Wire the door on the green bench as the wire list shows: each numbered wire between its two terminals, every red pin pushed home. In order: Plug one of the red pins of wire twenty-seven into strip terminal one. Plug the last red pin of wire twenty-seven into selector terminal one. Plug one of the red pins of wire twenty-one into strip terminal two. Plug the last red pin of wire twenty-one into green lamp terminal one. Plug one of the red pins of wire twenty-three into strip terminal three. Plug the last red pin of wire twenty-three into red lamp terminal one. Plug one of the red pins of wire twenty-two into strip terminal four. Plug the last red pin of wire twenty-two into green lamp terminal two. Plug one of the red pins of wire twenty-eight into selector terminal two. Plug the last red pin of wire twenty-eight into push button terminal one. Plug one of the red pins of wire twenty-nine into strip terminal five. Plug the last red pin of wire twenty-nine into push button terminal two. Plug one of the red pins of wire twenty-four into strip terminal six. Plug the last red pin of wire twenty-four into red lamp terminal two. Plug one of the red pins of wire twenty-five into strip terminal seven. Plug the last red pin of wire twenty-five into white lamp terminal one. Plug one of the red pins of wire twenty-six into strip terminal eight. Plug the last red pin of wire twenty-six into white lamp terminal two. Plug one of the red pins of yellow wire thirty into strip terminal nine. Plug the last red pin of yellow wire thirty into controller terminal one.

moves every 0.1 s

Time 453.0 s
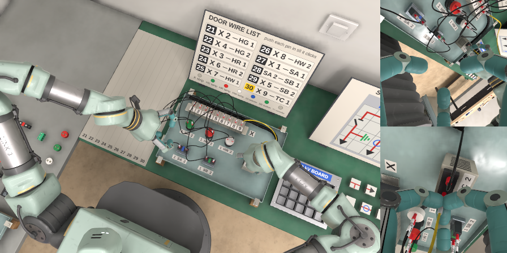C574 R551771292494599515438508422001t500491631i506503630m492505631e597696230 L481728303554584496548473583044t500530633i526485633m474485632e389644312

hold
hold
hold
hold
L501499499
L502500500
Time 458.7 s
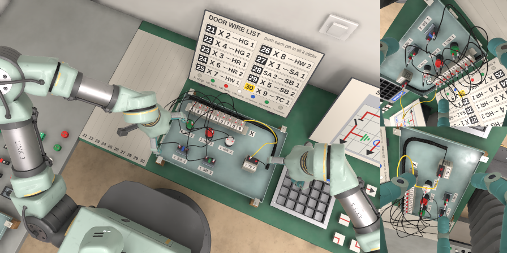C574 R569722279494599514438507422077t500453647i540523646m459523646e599673207 L478726307513599505422507563120t500568647i559466647m441466647e407634308

hold
hold
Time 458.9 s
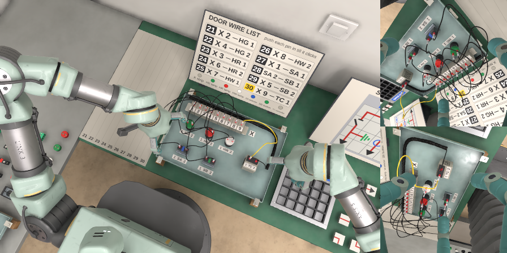C574 R569722279494599514438507422077t500453647i540523646m459523646e599673207 L478726307513599505422507563120t500568647i559466647m441466647e407634308

done
